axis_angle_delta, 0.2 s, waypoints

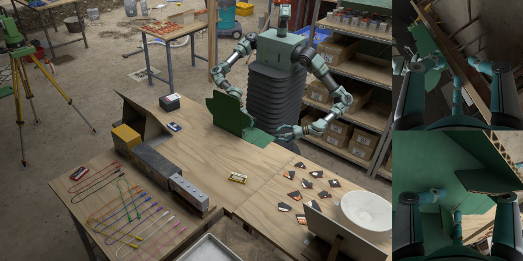R 492 92 804, -1 36 -93, -4 93 36, 67, tips 0 -32 142, 40 23 146, -40 24 147. L 358 272 763, 53 -79 -32, -18 26 -95, 48, tips 0 32 147, 28 -16 146, -28 -16 147. Base. Camera 1853 1063 2030, -55 -58 -60, -70 71 -4

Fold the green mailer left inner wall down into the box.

right position: -0.3 0.0 -1.0; rotation: 0.70 0.72 0.05 0.9; gripper: 8.4; thumb: 0.0 -1.8 0.4; index: 0.4 0.1 0.0; middle: -0.4 0.1 0.0
left position: 3.1 -0.1 -0.6; rotation: 0.82 0.41 -0.40 2.2; gripper: 5.0; thumb: 0.0 0.0 0.0; index: 0.0 0.0 0.0; middle: 0.0 0.0 0.0
base: 0.1 0.0 0.0
